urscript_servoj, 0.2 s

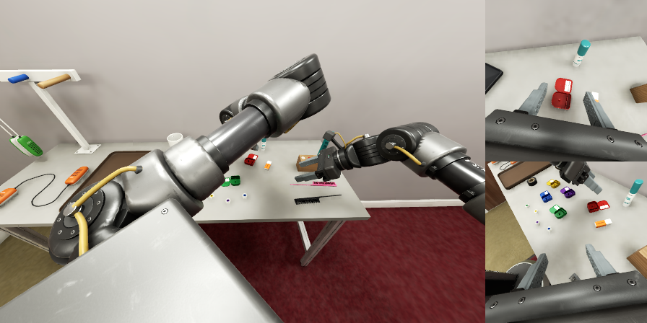R joints 91 -6 -89 58 -55 32 -125, 546 187 166, -24 69 -68, 94 33 0, 69. L joints 109 -11 123 114 48 -37 13, 584 467 111, 64 22 -73, 33 -94 0, 66. Torso joints 655. Camera 111 58 578, 54 51 -67, 69 -72 0
servoj([1.5801, -0.0978, -1.5481, 1.0064, -0.9520, 0.5538, -2.1863]) # right
rq_move(94) # right
servoj([1.8986, -0.1997, 2.1500, 1.9943, 0.8322, -0.6406, 0.2201]) # left
rq_move(101) # left
set_torso([0.655])

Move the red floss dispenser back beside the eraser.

halt
